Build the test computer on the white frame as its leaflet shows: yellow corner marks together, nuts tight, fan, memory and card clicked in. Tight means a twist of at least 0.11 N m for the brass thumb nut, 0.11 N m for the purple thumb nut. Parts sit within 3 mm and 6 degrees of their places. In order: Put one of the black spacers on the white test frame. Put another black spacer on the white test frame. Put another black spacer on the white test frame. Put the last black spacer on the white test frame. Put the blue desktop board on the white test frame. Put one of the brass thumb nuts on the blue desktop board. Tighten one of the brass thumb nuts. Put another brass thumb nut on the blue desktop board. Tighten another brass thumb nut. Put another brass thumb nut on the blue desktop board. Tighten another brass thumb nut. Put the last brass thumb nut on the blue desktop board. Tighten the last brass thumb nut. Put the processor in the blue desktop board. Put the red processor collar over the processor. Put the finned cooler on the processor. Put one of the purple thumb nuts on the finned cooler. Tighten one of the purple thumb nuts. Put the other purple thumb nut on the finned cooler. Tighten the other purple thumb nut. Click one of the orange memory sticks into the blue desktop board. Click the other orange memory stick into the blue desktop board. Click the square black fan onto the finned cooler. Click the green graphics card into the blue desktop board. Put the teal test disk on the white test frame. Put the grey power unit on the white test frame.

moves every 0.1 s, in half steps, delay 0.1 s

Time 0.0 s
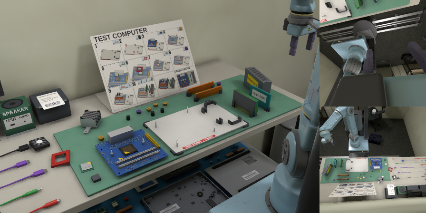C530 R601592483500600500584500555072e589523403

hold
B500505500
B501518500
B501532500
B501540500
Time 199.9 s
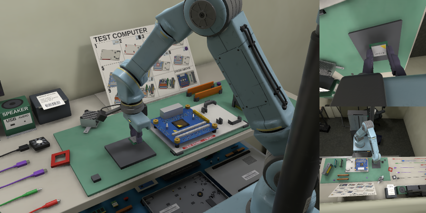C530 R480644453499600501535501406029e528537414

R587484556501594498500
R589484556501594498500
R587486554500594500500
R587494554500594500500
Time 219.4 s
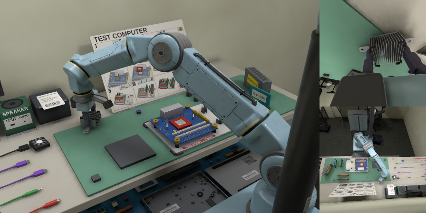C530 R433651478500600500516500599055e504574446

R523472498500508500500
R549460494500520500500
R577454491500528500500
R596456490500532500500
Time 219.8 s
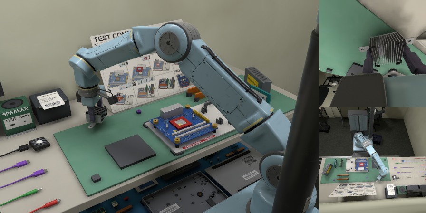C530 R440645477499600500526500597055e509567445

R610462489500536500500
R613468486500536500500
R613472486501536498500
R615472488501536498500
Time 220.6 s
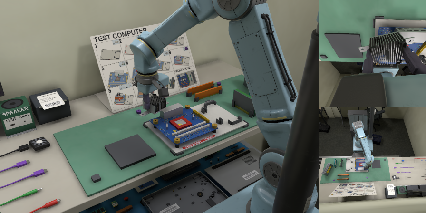C530 R493632471499600500575501566055e546534428

R587520492500528500500
R562532493500522500500
R532528496501514498500
R508516500501504498500
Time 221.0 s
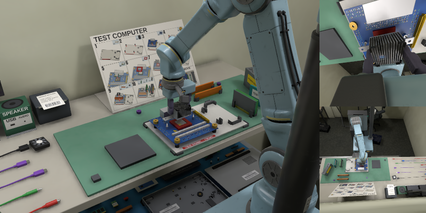C530 R507637470499600500586501552055e551531425

R500508500
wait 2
R500498500
hold
R500500500
R499504502
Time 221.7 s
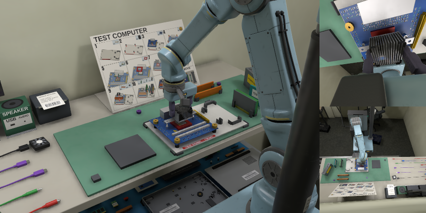C530 R507638470499600500585501552055e550532426

R499508502
R500510500
R501510498
R500510500
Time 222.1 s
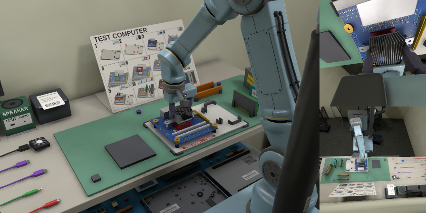C530 R507640470499600500585501552055e549532427

R500510500
R500510500
hold
hold
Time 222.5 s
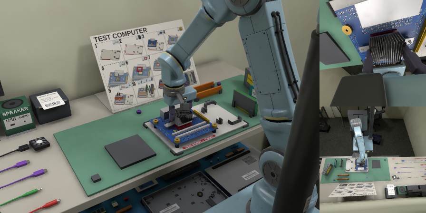C530 R507642470499600500585501552055e549533428

hold
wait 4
R500500500500500500510
R500500500500500500506
hold
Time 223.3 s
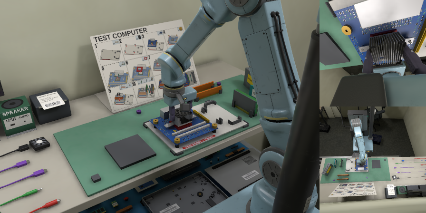C530 R507642470499600500585500552063e549533428

hold
hold
hold
R498500499
hold
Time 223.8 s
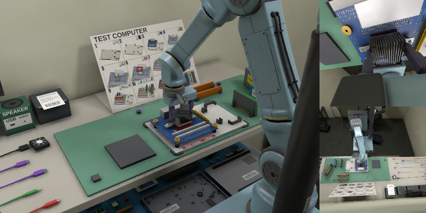C530 R507642470499600500585500552061e549533428

hold
hold
R501488498
R501474498
R500460500
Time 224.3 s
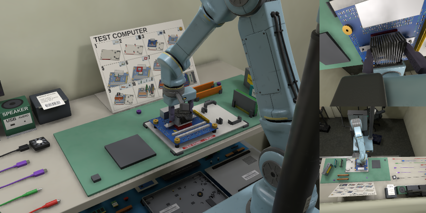C530 R507642470499600500586500552061e549533428

R495456505500494500463
R470470529500464500500
R444494558500432500500
R427518576498414499500
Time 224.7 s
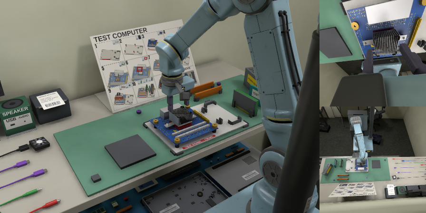C530 R504633472499600501579500562050e550532426

R420528578500404500500
R417538582500400500500
R420542576500404500500
R436544562502418501500
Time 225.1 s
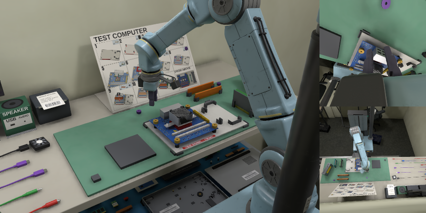C530 R487639489500600499519501598024e541544445

R453542546501434502500
R475532525501464502500
R494520509
hold
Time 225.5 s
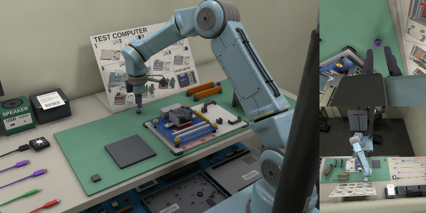C530 R476648499500600500471500596024e535557457

R500502500500500500500
hold
hold
R500510500
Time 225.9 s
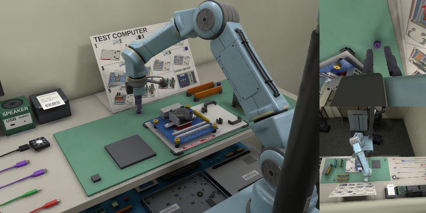C530 R476648499500600500471500596024e535557457

R500520500
R499524502
R499522502
R499516502
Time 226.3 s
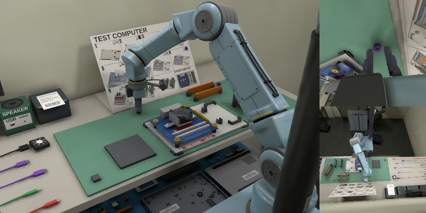C530 R476652499500600500471500596024e534559459

R499508502
R499502502
hold
R500500500500500500487
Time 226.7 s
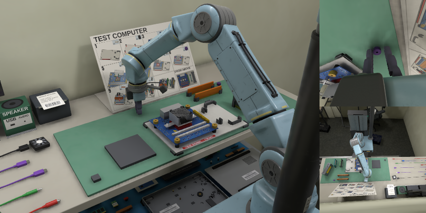C530 R476654500500600500471500596024e533560459

hold
hold
hold
hold
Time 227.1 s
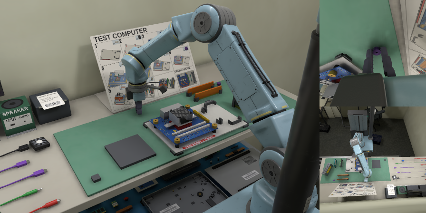C530 R476654500500600500471500596017e533560459

hold
R500500500500500500490
hold
hold
hold
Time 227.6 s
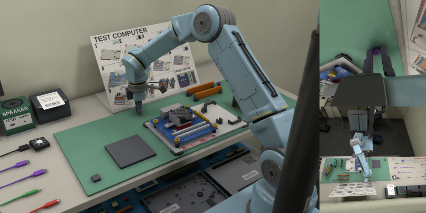C530 R476654500500600500471500596016e533560459

hold
R500488500
R504474499500496500500
R520458493500478500500
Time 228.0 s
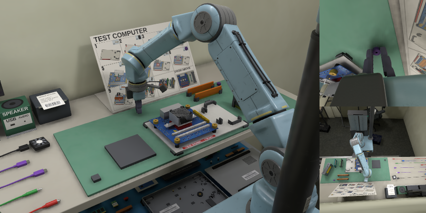C530 R476652500500600500471500596016e534559459

R541448484500456500500
R562438477500438500500
R574436472500430500500
R583438468498426499500
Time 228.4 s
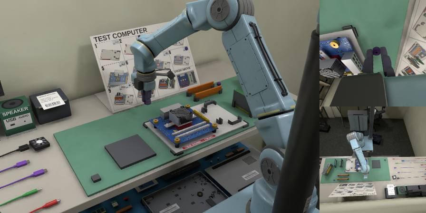C530 R486640496499600500438499579016e543551455

R590446465498426499500
R592458466498426499500
R594470464498424499500
R596496465500426500500e572470461
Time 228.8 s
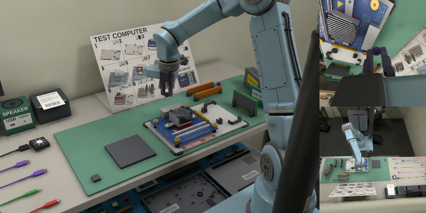C530 R509629488499600500403499526016e565537442

R594522464500426500500
R575540472498436499500
R553550479499448498500
R527544491500470500500
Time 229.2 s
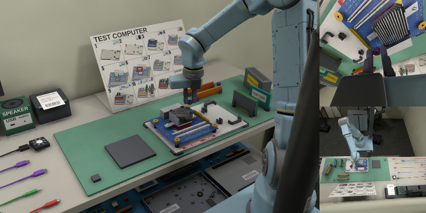C530 R524634482499600500402499481016e574534439

R509532496
R500516500500500500500
hold
hold
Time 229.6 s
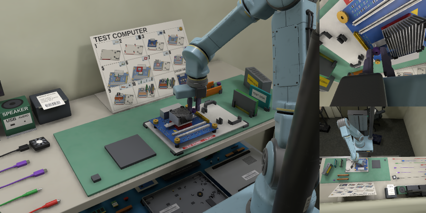C530 R526640481499600500404499473016e576536442

hold
R500502500
R500504500
R500508500
R500510500
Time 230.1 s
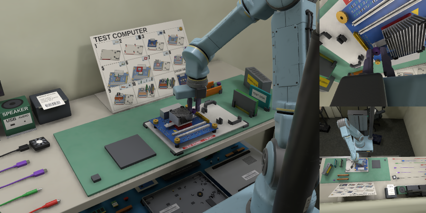C530 R526641481499600500404499473016e575536442

R500510500
R500510500
R500508500
hold
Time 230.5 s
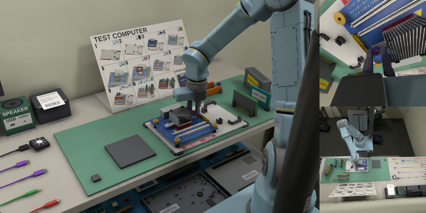C530 R526643481499600500404499473016e575537443

hold
R501500498500528500500
R501500496500558500500
R500500494500584500500
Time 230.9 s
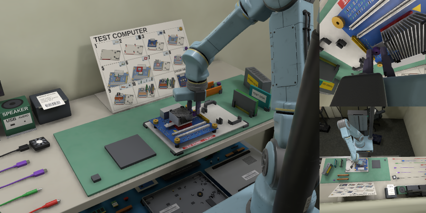C530 R526643480499600500401499487016e574537443

R500500494500600500500
R498500493500608500500
R496500493500610500500
R495500495501608498500
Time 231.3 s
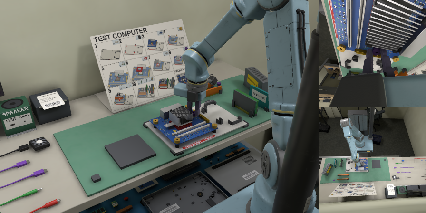C530 R526643479499600500420499560016e569535439

R495500495501606498500
R493500496500608500500
R492500498500608500500
R492500500500606500500
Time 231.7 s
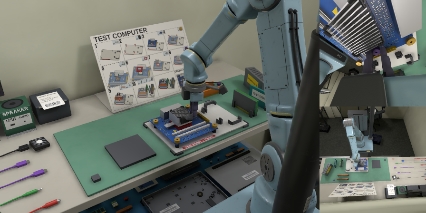C530 R524643478499600500500500600016e561533434

R491500502500608500500
R493500502500608500500
R493500504500608500500
R495500505500608500500
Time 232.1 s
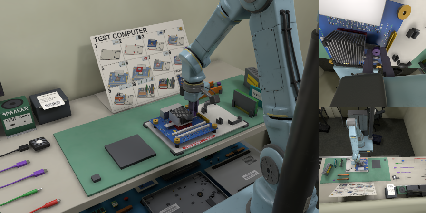C530 R523643479500600500573500568016e556533432

R496500507500610500500
R498500508500608500500
R498500508500608500500
R500500508500608500500
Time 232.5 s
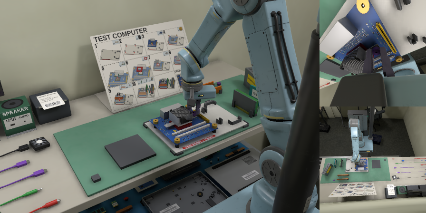C530 R523643481500600501599500490016e551533430

R502500509500606500500
R504500507500608500500
R504500507500608500500
R507500506500608500500
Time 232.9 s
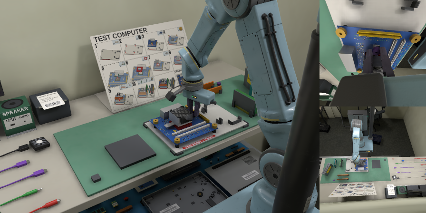C530 R523643482501600500559500420016e545534428

R507500504500606500500
R508500502500608500500
R508500502502606501500
R506500500502588501500
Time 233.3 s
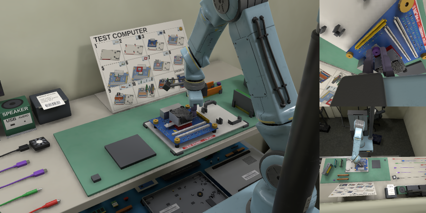C530 R525643483501600500491500400016e541534426

R504500499500566500500
R504500501500538500500
R502500501
hold
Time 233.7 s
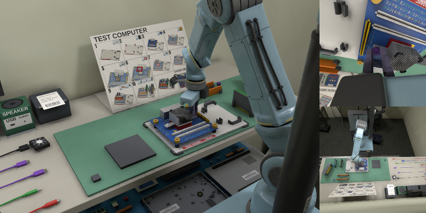C530 R526643482501600500451501413016e538535424

hold
R501500502500500500510
R501500504500496500505
R500500506500472500500
R497500503500444500500
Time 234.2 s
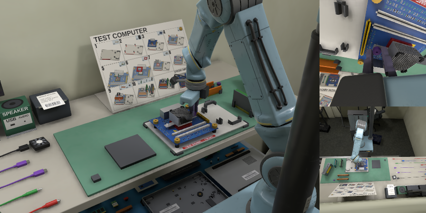C530 R526643483501600500452501412021e538535425

R494496500500418500500
R490494499500400500500
R490494499500392500500
R490496497500392500500
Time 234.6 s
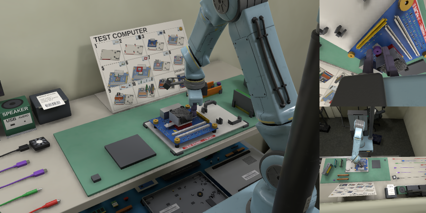C530 R524643483500600500518500402021e543534427

R491496496500390500500
R491496494500390500500
R494498492500392500500
R496500491500394500500
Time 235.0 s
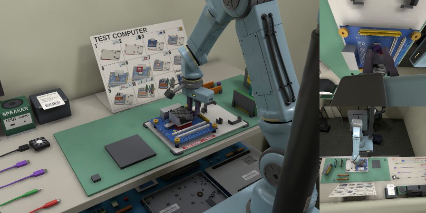C530 R522642482500600501585500448021e548533429

R499500489500390500500
R501500490500392500500
R503500490500392500500
R504500491500394500500
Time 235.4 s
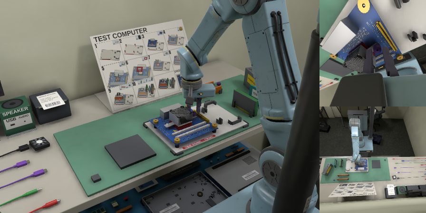C530 R522642480500600501596500528021e553532430

R506500491500392500500
R508500494500392500500e530500510
R507500496500392500500
R509500496500392500500
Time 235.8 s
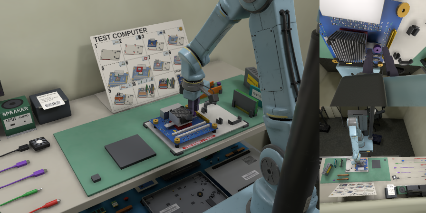C530 R523642478500600500543500590021e559532432

R509500498500394500500
R510502501500394500500
R512504503500392500500
R509506504500390500500
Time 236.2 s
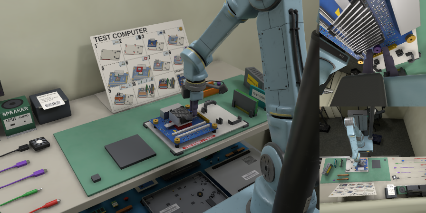C530 R525642478500600500463500593021e564533434

R506506508500392500500
R506506508500394500500
R506504510500392500500
R502502509498394499500
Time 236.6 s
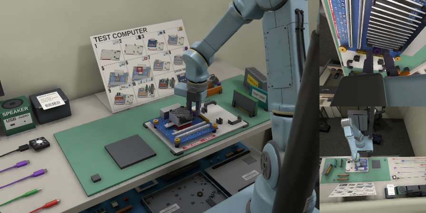C530 R527643479499600500406499535021e570535439

R500502508498410499500
R498500506499434502490
R497500503499462502500e517506515
R498500501500492500500
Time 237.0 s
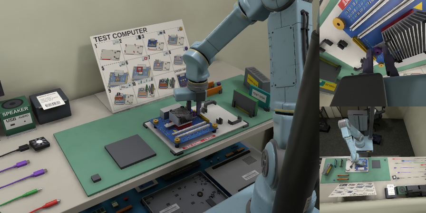C530 R527643481499600500403499475019e574537443

R501500498500526500500
R501500496500556500500
R502500494501582498493
R500500494501602498500
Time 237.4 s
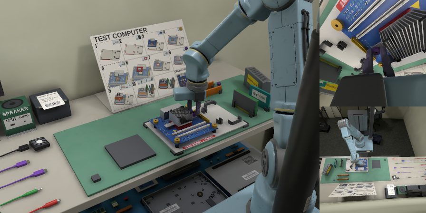C530 R526643480499600500400499502016e571535441

R498500493500608500500
R498500493500608500500
R495500495500606500500
R495500495501610498500
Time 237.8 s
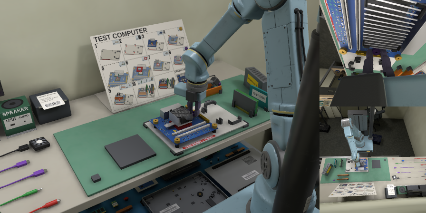C530 R526643479499600500433499574016e565533437

R493500496501608498500
R492500498500610500500
R492500500500606500500
R494500500500608500500
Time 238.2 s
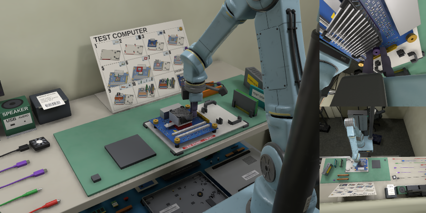C530 R524644478499600500500500600016e561533434

R493500502498610499500
R493500504498608499500
R495500505500610500500
R496500507500608500500
